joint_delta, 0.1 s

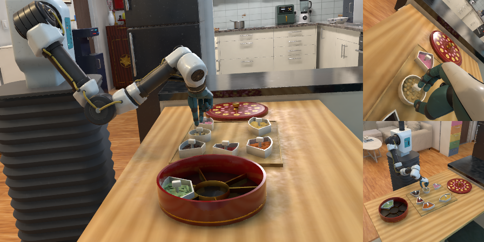R joints 29 9 96 46 -106 -57, 502 -180 859, 1 0 -100, 28 96 0, 25, tips 15 27 124, 23 67 125, 6 67 125, -10 41 66, -21 39 59. Torso joints 339. Base. Camera 365 -1365 1215, 7 96 -28, 99 -9 -8

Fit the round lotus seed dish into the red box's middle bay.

R506454478449510492501t500500500i500500500m500500500l500500499 B500500500
